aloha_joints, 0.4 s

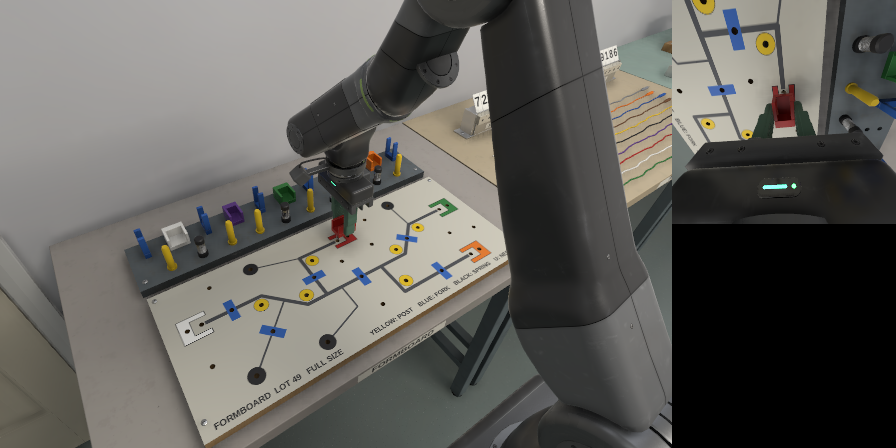R joints -3 44 86 0 50 94, 569 -35 43, 0 0 -100, 100 -1 0, 27. Torso joints 434. Base. Camera 100 306 591, 60 -41 -69, -55 -83 2
[-0.060, 0.770, 1.508, 0.001, 0.864, 1.640, 0.25, 0.434, 0.000, 0.000, 0.000]

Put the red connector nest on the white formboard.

[-0.063, 0.780, 1.510, 0.000, 0.852, 1.641, 0.00, 0.434, 0.000, 0.000, 0.000]
